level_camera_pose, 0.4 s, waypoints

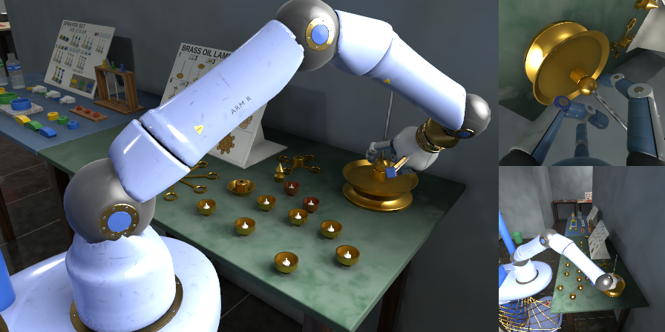R 311 406 828, -19 70 69, -19 -72 67, 55, tips 0 28 103, 34 20 147, -34 19 147. Base. Camera 500, 0 44 90, 100 0 0
R578601457481570569481428567055t500500500i500500500m500500500 B500500500

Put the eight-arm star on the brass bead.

R568591450478569568478428566056
